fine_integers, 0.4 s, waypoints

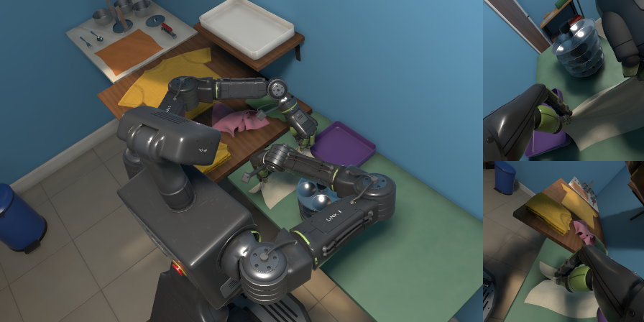R 336 137 94, 0 0 -100, 21 98 0, 0, tips 15 38 126, 24 47 125, 7 49 126, -10 43 56, -22 42 51. L 514 123 96, -1 0 -100, -3 100 0, 0, tips 15 -38 125, 25 -48 125, 6 -48 125, -10 -42 56, -22 -41 51. Base. Camera -121 -529 1182, 33 55 -77, 72 -67 -18
33572,13723,9391,3275,31218,36,0,1486,3847,12562,2448,4702,12467,654,4876,12565,-969,4299,5573,-2208,4158,5089,51433,12291,9614,451,-31324,23,0,1465,-3795,12482,2458,-4789,12498,631,-4845,12523,-1031,-4247,5590,-2188,-4123,5080,0,0,0

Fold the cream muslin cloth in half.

33236,10185,13650,3234,31277,-117,0,2025,7962,10365,1711,2989,11562,394,3058,11410,-977,4346,5558,-2177,4160,5081,50994,8698,13522,476,-32411,-60,0,2041,-7738,10343,1730,-2991,11563,378,-3070,11401,-1071,-4274,5559,-2150,-4130,5065,-8,-30,-2
